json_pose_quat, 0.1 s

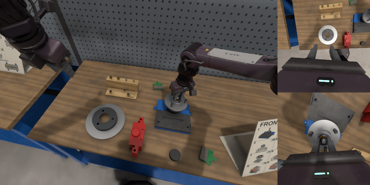R 570 -216 146, 0 0 -100, -28 96 0, 25. L 440 233 454, 30 0 -96, -33 -94 -10, 43. Base. Head 0 50. Camera 133 0 720, 63 0 -77, 0 -100 0
{"right": {"position": [0.570, -0.216, 0.146], "rotation": [0.002, -0.140, 0.990, -0.001], "gripper": 0.025}, "left": {"position": [0.440, 0.233, 0.454], "rotation": [0.027, -0.973, 0.173, -0.147], "gripper": 0.043}, "base": [0.000, 0.000, 0.000], "head": [-0.001, 0.879]}

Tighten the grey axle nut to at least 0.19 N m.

{"right": {"rotation": [0.001, -0.135, 0.991, -0.001], "gripper": 0.040}}
